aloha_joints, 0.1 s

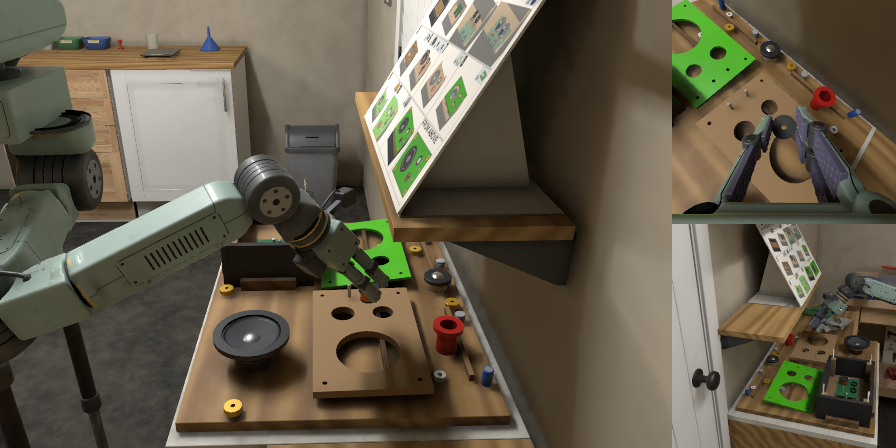R joints 87 83 -71 109 -84 71 -24, 742 -181 138, 55 34 -76, 67 -73 15, 29. Torso joints 618. Base. Camera 680 -913 590, 2 90 -44, 100 -2 0
[1.513, 1.445, -1.243, 1.910, -1.458, 1.232, -0.417, 0.24, 0.618, 0.000, 0.000, 0.000]

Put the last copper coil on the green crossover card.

[1.471, 1.509, -1.212, 1.968, -1.384, 1.302, -0.388, 0.00, 0.618, 0.000, 0.000, 0.000]
